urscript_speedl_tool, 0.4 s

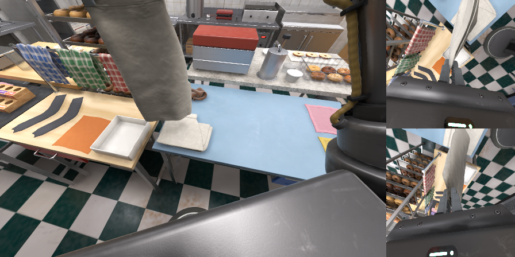R -97 38 473, -34 93 17, 28 27 -92, 6. L -247 46 430, -3 96 28, 28 27 -92, 7. Base. Head -14 52. Camera 1496, 0 79 62, 100 0 0

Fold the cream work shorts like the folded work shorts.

speedl(in_tool([0.000, 0.000, 0.001, 0.00, 0.00, 0.00]), a=5) # right
rq_move(241) # right
speedl(in_tool([0.000, 0.001, 0.000, 0.00, 0.00, 0.00]), a=5) # left
rq_move(238) # left
set_base([0.232, -0.019, -0.414])
set_head([0.00, 0.00])
